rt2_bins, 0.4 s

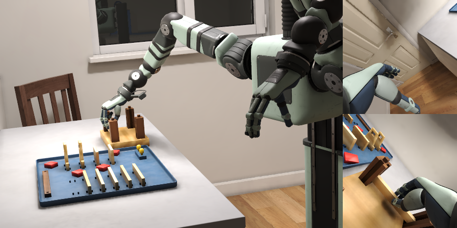R 347 -667 67, 15 0 -99, 97 -20 15, 4, tips 13 32 105, 18 49 106, 3 48 107, -8 34 56. L 437 351 266, 0 0 -100, -100 0 0, 81, tips 13 10 103, 18 -89 104, 3 -89 105, -11 -90 102. Base. Camera 1144 1218 554, -48 -85 -22, -86 50 -7

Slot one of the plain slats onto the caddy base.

0 128 128 118 128 128 128 255 128 128 128 128 128 128 128 128 128 128 128 128 128 128 128 128 128 128 0 128 128 128 128 128 128 128 128 128 128 128 128 128 128 128
